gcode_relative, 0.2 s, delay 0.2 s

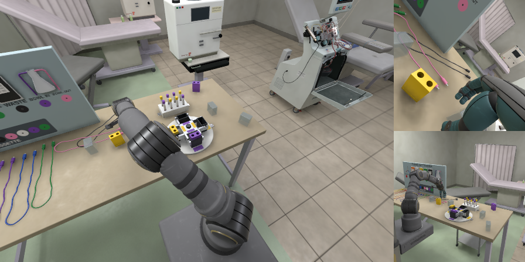R 619 178 112, 0 0 -100, 99 10 0, 42, tips 12 12 104, 17 67 105, 4 67 105. Base. Camera 9 123 672, 58 -30 -75, -46 -89 0

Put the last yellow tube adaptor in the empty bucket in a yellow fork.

G91 G1 X1.7 Y13.3 Z-3.2 A-0.1 B0.1 C0.3 S42.4
